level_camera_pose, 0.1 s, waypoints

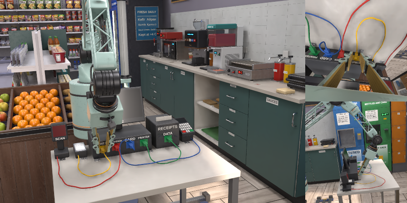R -218 479 1187, -17 87 47, -94 0 -33, 30. Base. Camera 543, -1 24 97, 100 3 0
R445620547483587547406500467030 B500500500

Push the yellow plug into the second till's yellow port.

R446616545484587547405500468030 B500499500
